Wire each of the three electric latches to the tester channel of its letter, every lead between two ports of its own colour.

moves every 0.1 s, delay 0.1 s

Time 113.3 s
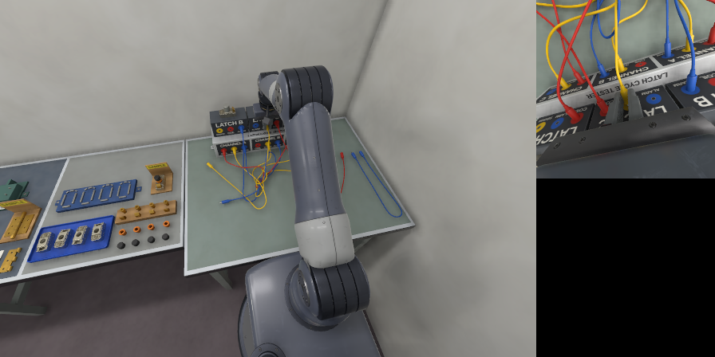C555 R502657427497598518402500480011e518562342

R498499512502500501500
R498500512
R499500510
hold
hold
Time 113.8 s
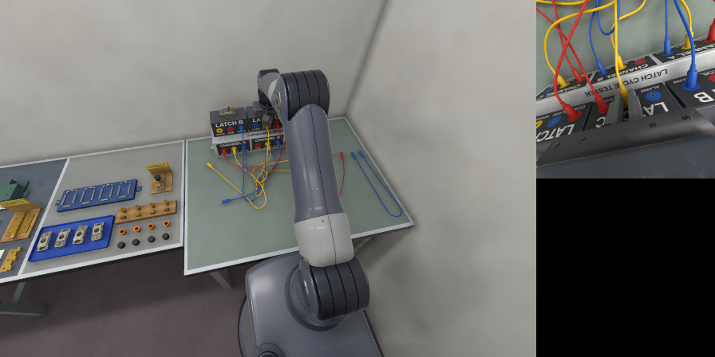C555 R502657429496599517402500480011e517564344

R500500505
R500500500503500500513
hold
R501500498
hold
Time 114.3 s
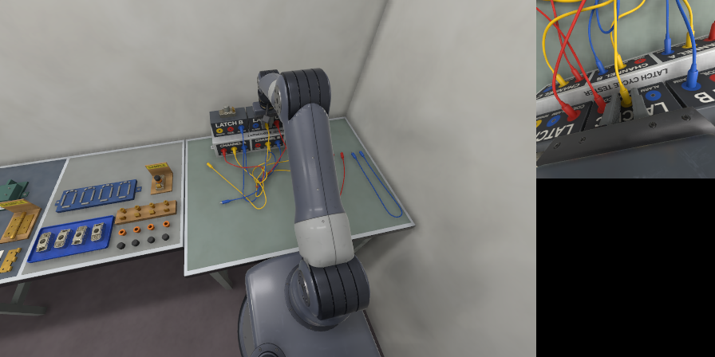C555 R502658428497598519402500480024e518563342

R501497497
R502493493
R503487486
R506481473
R509477462
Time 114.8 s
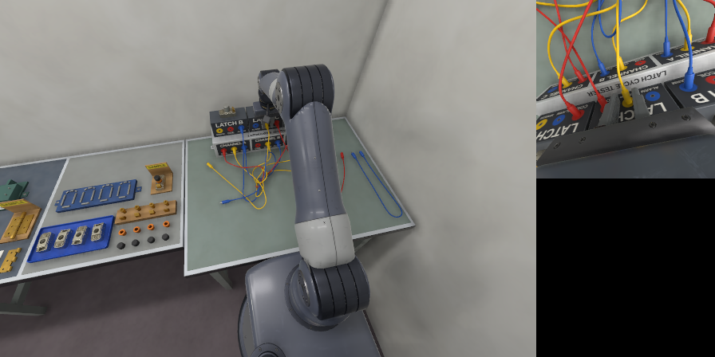C555 R503654424496598519402500480024e519555336

R513480457
R518487458500501500500
R527498469500502500500
R537507483500503500500
R546515496500504501500
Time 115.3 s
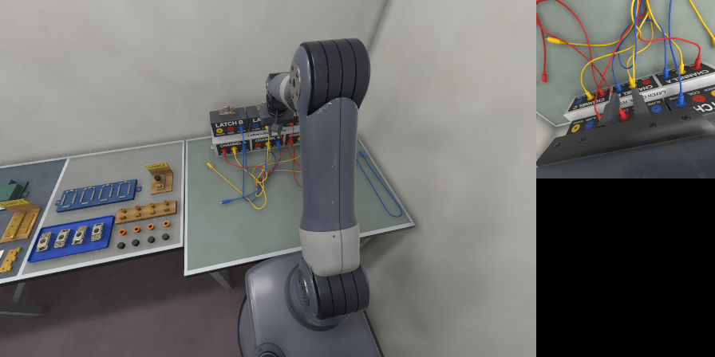C555 R513648405497598520402500482024e525542324

R551519503501505500500
R552522506501505500500
R552522506501505500500
R553521506501505500500
R553521506501505500500
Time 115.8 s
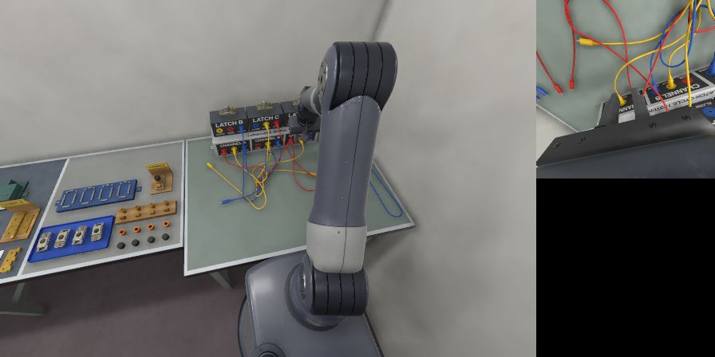C555 R544660406498598522400499492024e538547330

R552521506501505499500
R553522506501505499500
R551521506501505500500
R551521506501505500500
R550520506501505499500
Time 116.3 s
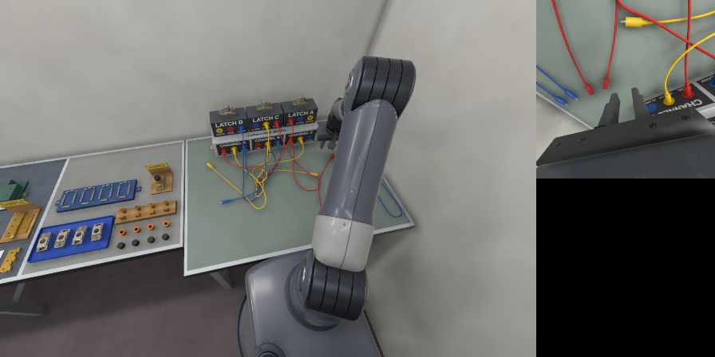C555 R569671409500597523400499501024e553558337

R545518505502504499500
R534514503501503500500
R522509502501502500500
R510503501
R503500499
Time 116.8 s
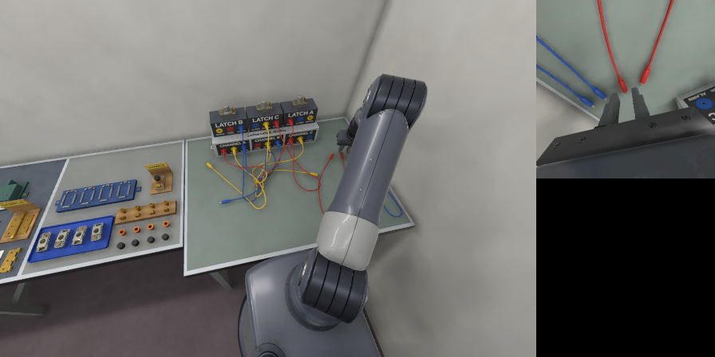C555 R588679412501597525400500507024e562565340

hold
hold
hold
hold
R498503500505499500500
R497508501509498499500
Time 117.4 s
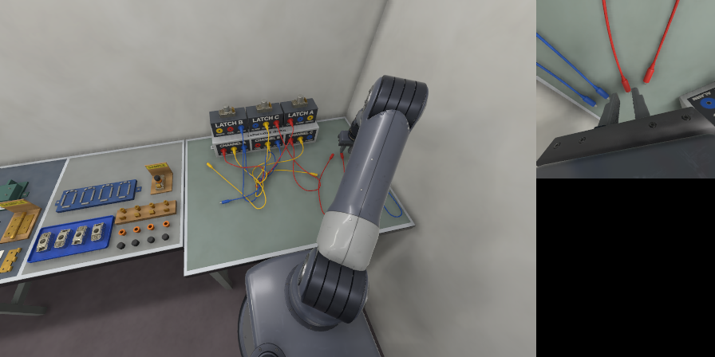C555 R588681412501595530400500505024e562565339

R499513501509498499500
R499515501507499500500
R499515500504499500500
R500511499
R500506499
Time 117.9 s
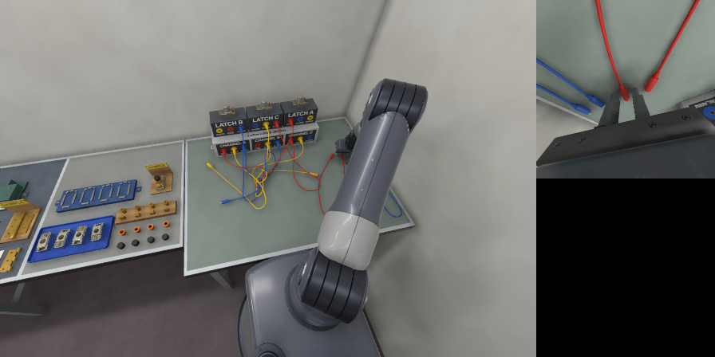C555 R587688412501593538400500503024e563568341

R500502499
hold
R500500499
R500500499500500500476
hold
hold
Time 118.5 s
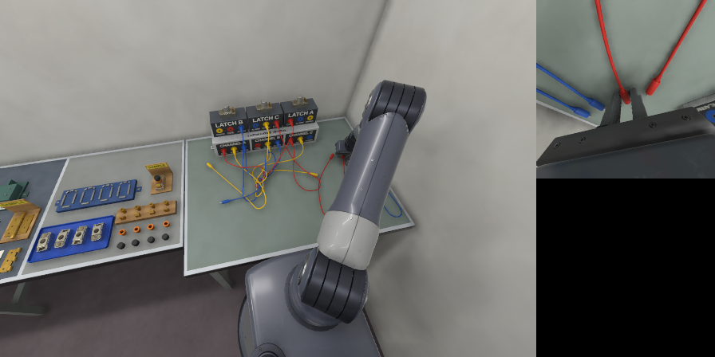C555 R587688412501593538400500503012e564569341

hold
hold
hold
R500493499
R499485499
R493475498
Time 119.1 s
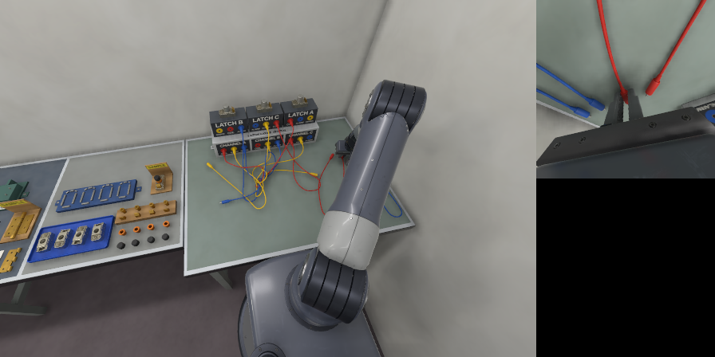C555 R587687412501593538400500503011e563567340

R485470497500499500500
R470471494500497501500
R457476492500495500500
R449480490500495500500
R444481489500494500500
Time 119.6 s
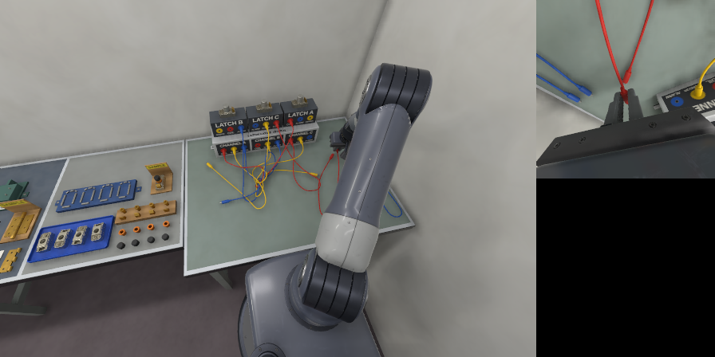C555 R569672409499593538400500498011e552554334

R442482488500494501500
R443483489500494501500
R444483489500494500500
R443482488500495500500
R444483488500495501500
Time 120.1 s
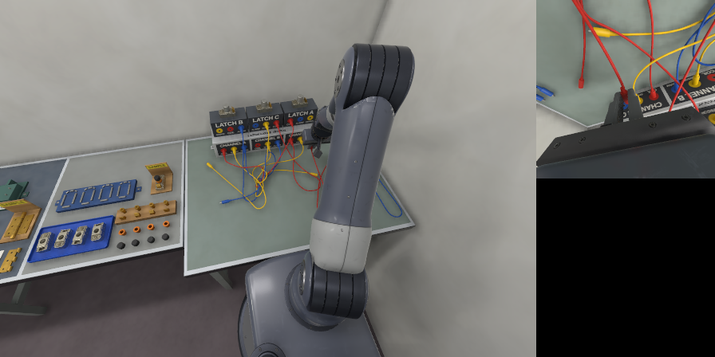C555 R541663404496592538401501488011e536544326

R443485489500495501500
R442489489500496500500
R443492489
R446497490
R452501493500499501500
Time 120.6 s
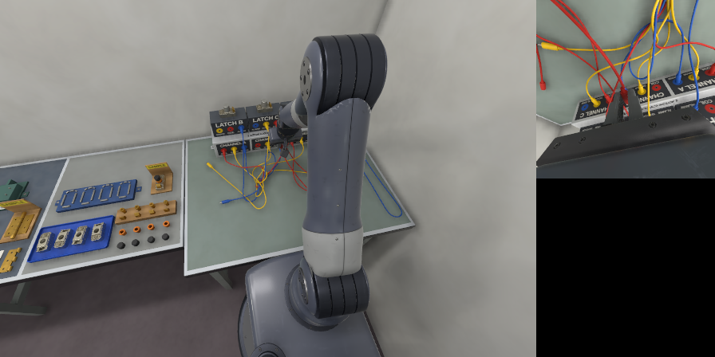C555 R509657399494592538402501481011e521540320

R464510501
R478520509
R489528515
R495530517
R497530518
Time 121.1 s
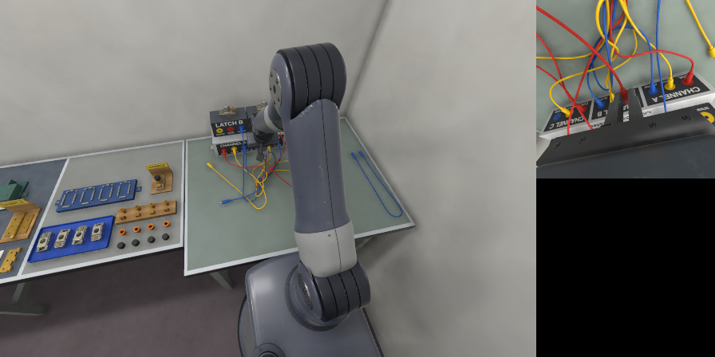C555 R495667403493593537402500481011e514549330

R497528516
R498521512
R499512507
R500505503
hold
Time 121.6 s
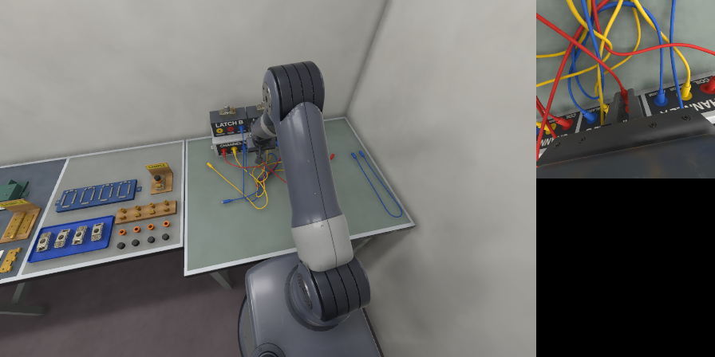C555 R493679410493592537402500481011e512558337

R501499499
hold
hold
hold
R500499503
R499498507
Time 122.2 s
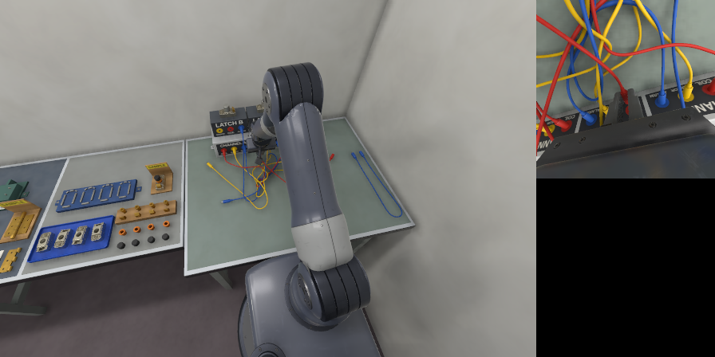C555 R493679411492592538402500481011e512558338

R499499511
R498499512
R498499511
R498499510500500500500
R499499510
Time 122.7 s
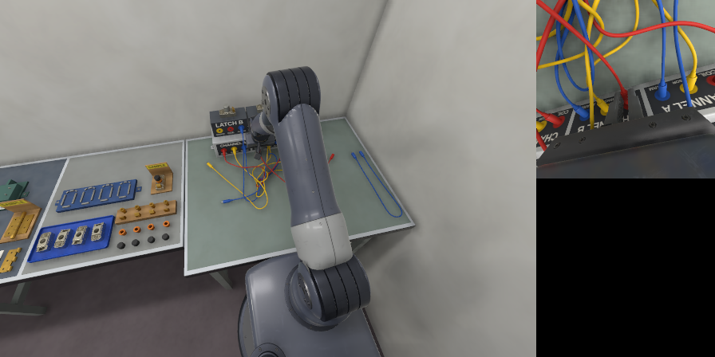C555 R492679416493593537402500481011e511561340

R498499511
R498499512
R498499510
R498499510502500500500
hold
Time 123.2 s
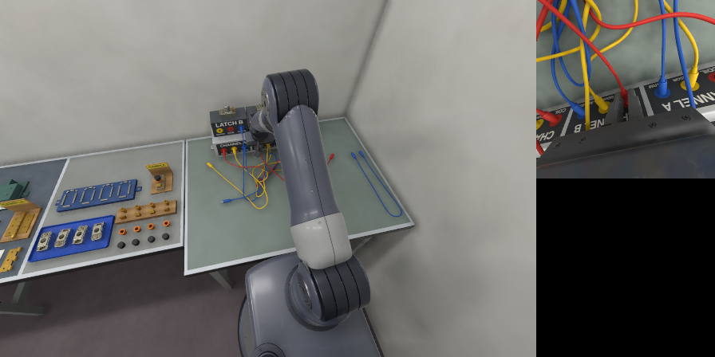C555 R492679418494593535402501480011e511563342

hold
R499499505
R500499501503500501513
R500499500
hold
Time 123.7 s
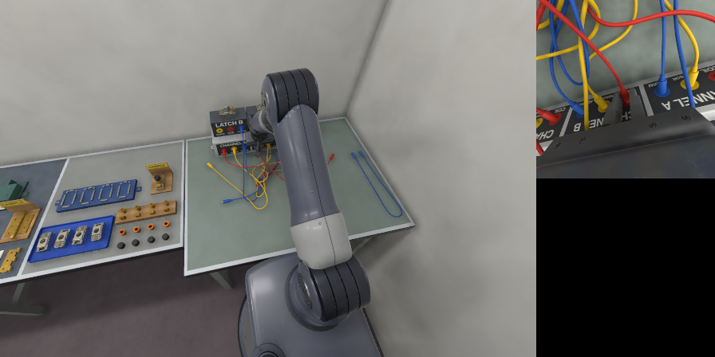C555 R492679418493593537402500480024e511562340

hold
R501498498
R502493493
R504487485
R507481471
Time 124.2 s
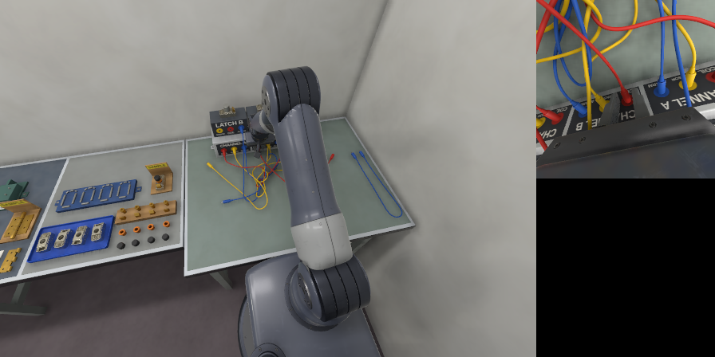C555 R493675413493592538402500480024e512559338

R510477460
R514479454499503500500
R518485456499508500500
R526492467498518500500
R534498479498529500500
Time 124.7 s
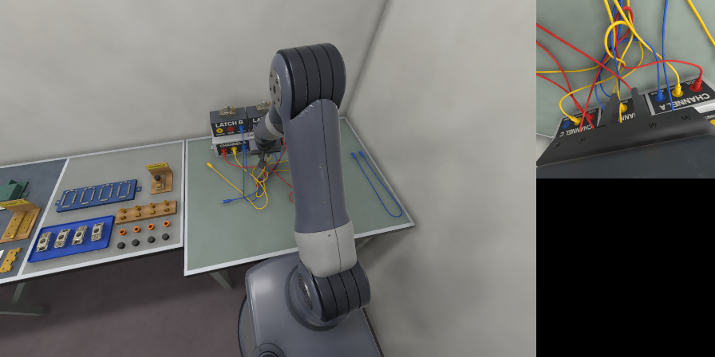C555 R503667392500593537400500500024e516544324

R540503490497536500500
R543506494497540500500
R544507495497542501500
R543506495498542501500
R543506495498543501500
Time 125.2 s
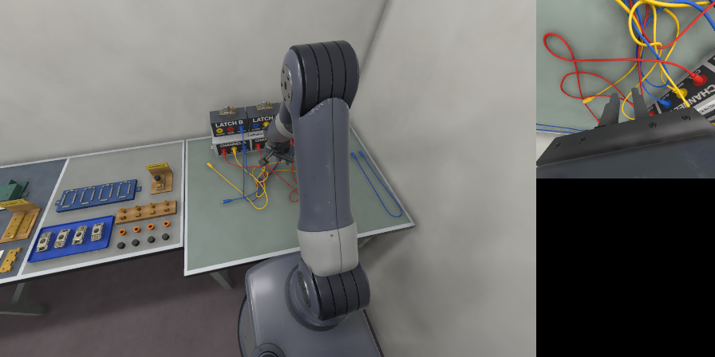C555 R524670389521595524423501564024e521545327

R541506494498541502500
R541506493499541502500
R541506494499542502500
R538506494499540502500
R535506494500537502500
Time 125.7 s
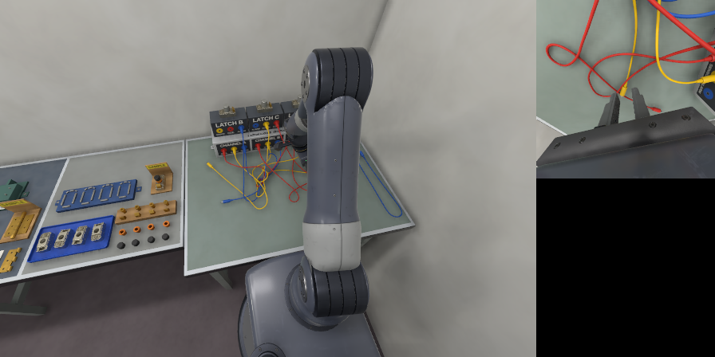C555 R546674386528596501491501600024e530550333

R526504495500528502500
R516502497500517501500
R507500499501508500500
hold
hold
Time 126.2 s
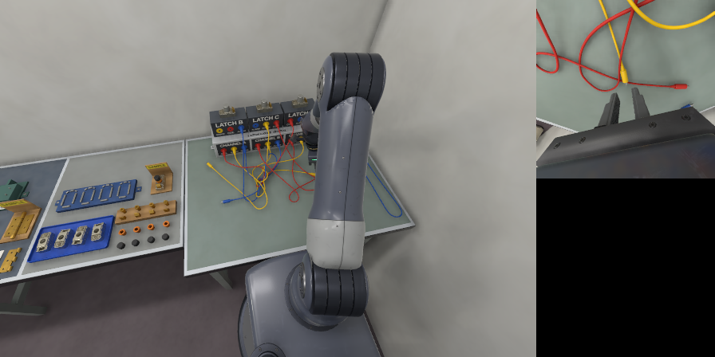C555 R554675384525597494522501598024e535552335

hold
hold
R505504498500502500493
R510509497500504500500
R516515496500507500500
R519518495500508500500
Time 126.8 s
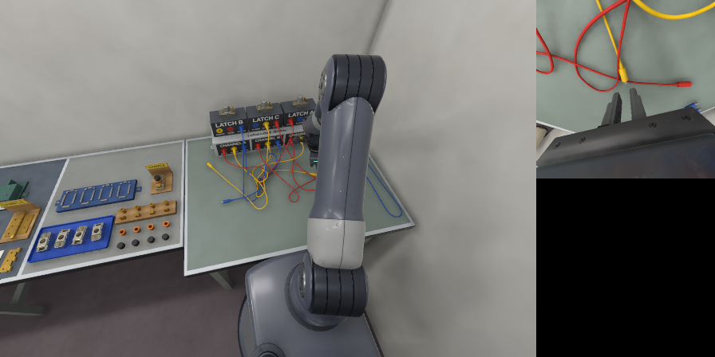C555 R559680383525596491529501596017e538555337

R516518496500506500500
R510516497500503500500
R503512498
R497507500
R492503502
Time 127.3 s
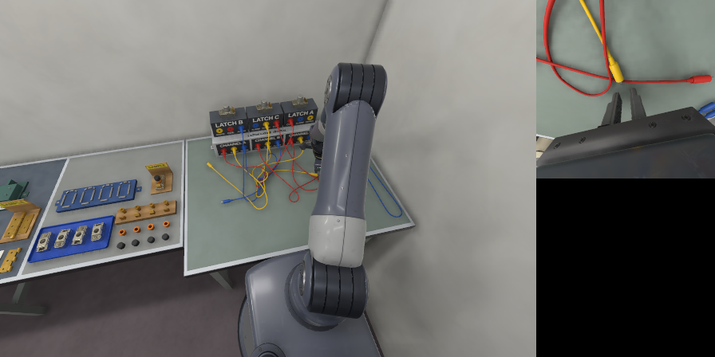C555 R561687382524596490533501594017e541560341

R489501503
R487500504
R487499504
R488499504
R490500503
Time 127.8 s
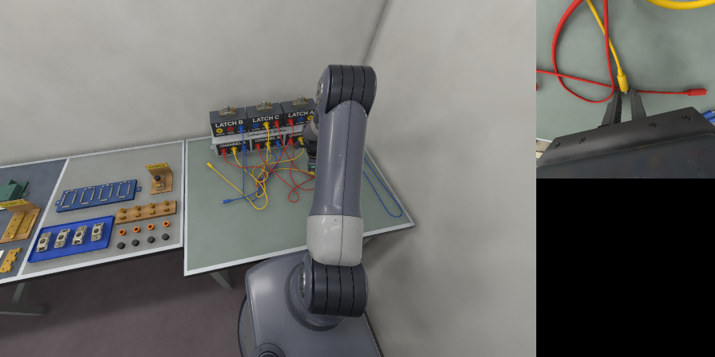C555 R555687385525596490533501594017e537561342

R492502502
R494503501
R496502500
R498502499
R499502499
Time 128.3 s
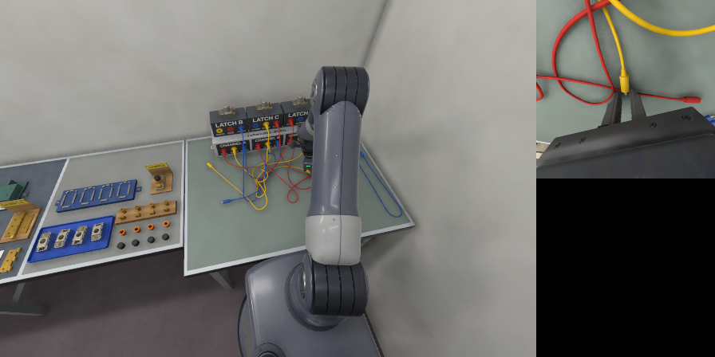C555 R552688386525596490533501594017e535562343

hold
R499502499500500500483
hold
R500502499
hold
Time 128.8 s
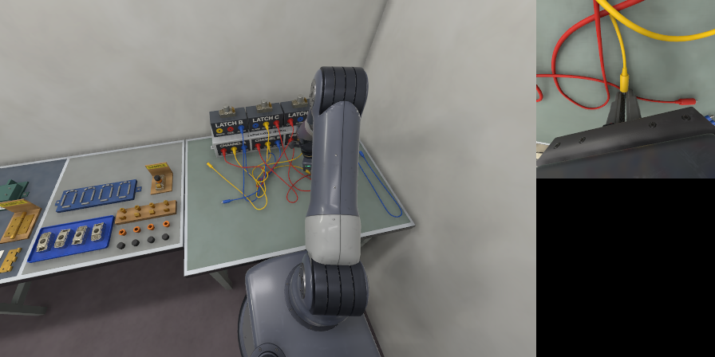C555 R552688386525596491533501595004e535562343

hold
hold
hold
hold
R500499499500500500500
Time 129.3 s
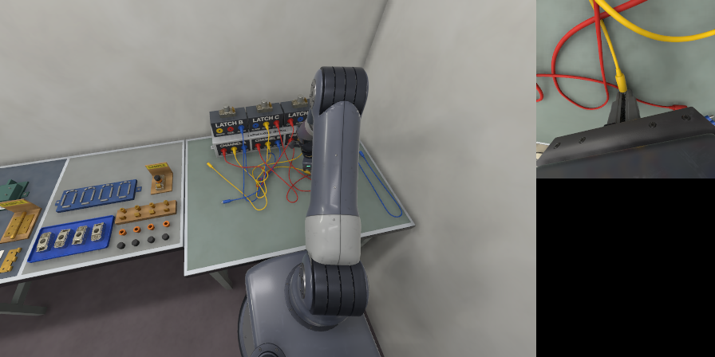C555 R552688386525596491533501595004e535562343

hold
hold
hold
hold
R501500499500500500516
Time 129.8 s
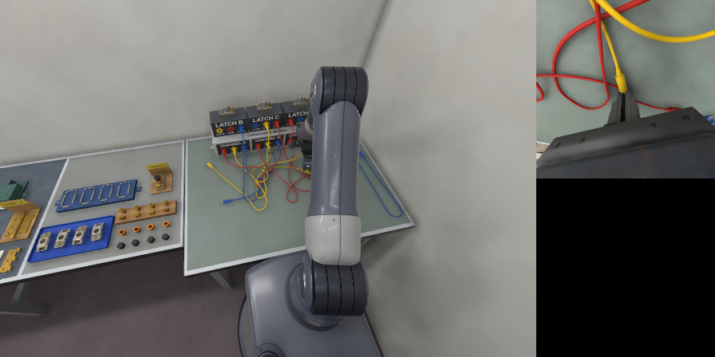C555 R552688386525596491533501595004e535562343

hold
hold
hold
hold
R500496499
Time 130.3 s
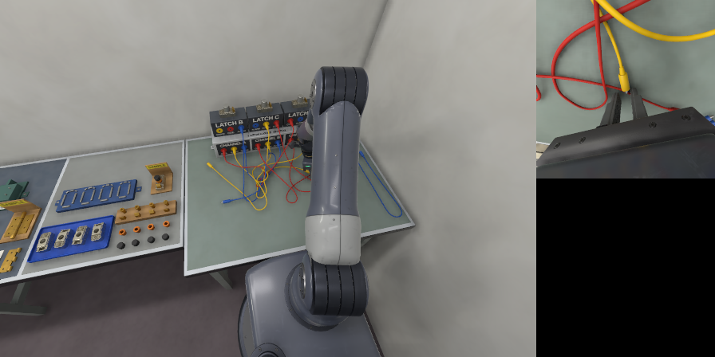C555 R552688386525596491533501595020e535562343

R499493499500501500500
R495493500499503497500
R491494503498506495500
R488496505497507493500
R488500505497507492500
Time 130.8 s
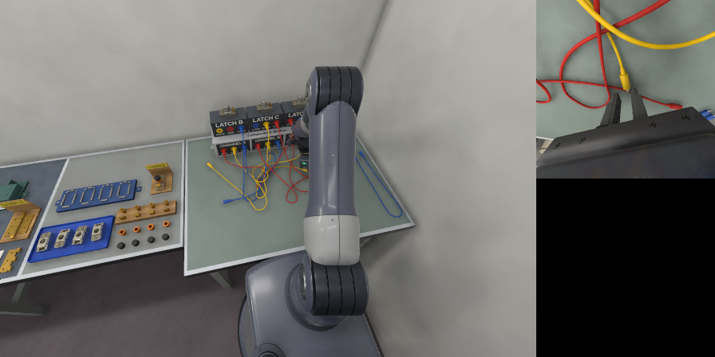C555 R548685388532593485541501591020e531563344

R490505504498505494500
R495508501498503497500
R498508499
R500504500
R500501499501500500480
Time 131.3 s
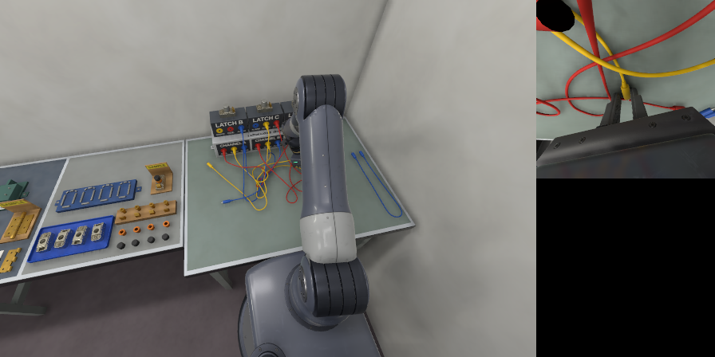C555 R546688389536592481545501589019e527568347

hold
hold
R501501500
hold
hold
R500500499
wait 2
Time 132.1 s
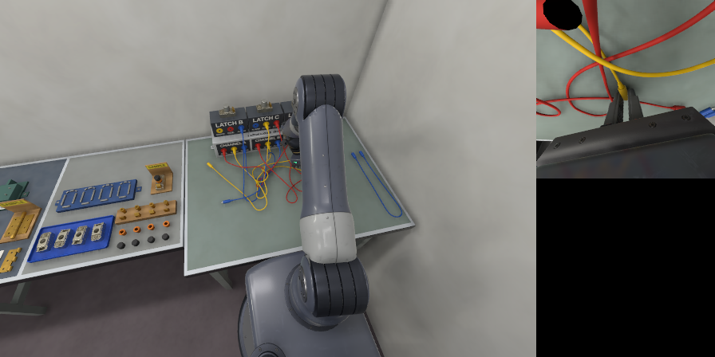C555 R546688388536592482545501589011e527567347

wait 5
R500499499500500500510
R500499499500500500508
hold
R500500501501500502500
R499500502502499504500
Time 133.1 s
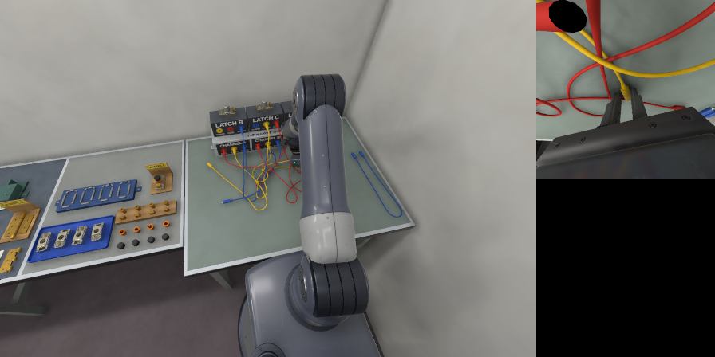C555 R546688389534592482545501590019e527567347

R498500503503499507500
R496501502504499508500
R496502501503499507500
R497502501502499505500
R497502501502499503481
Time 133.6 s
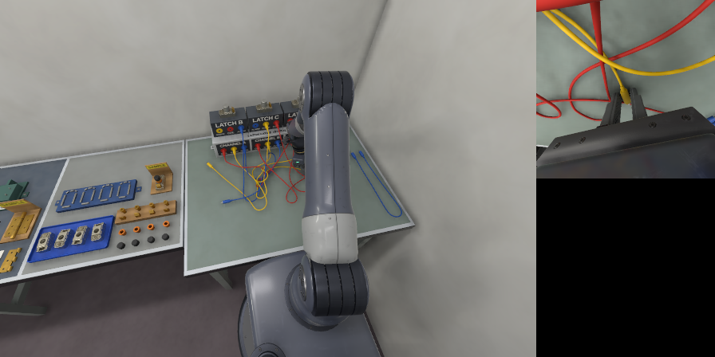C555 R544688390524596488543501590019e530565346

hold
hold
R500502501500500500500
hold
hold
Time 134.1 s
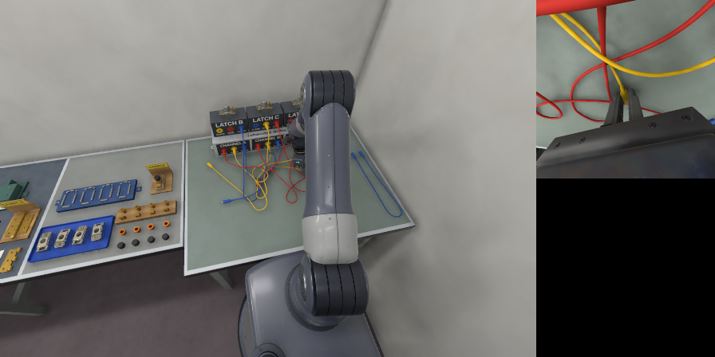C555 R544688390524596488543501590011e530565345

R500496500
R500488500
R499476497500496500500
R496467495500491500500
R490463491500482500500
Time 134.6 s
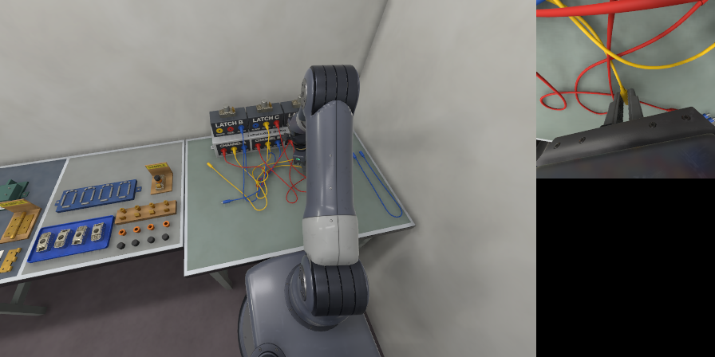C555 R542677389524597491533500594011e529558340

R484464488500472500500
R475469489500466500500
R467474491499463500500
R459480496499462500500
R455485500500462501500
